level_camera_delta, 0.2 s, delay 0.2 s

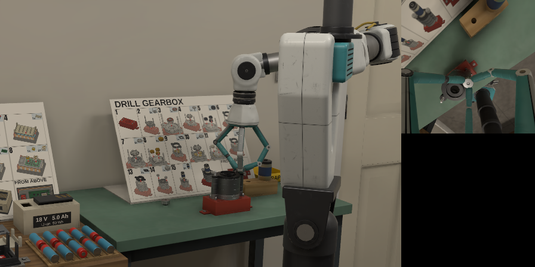R 121 418 1675, 0 100 0, 79 0 -61, 18, tips 0 -14 166, 15 6 166, -12 10 167. Base. Camera 500, 1 18 98, 100 -4 0

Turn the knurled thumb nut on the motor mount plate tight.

R500499500500558500485t500512493i482496491m514487490 B500500500
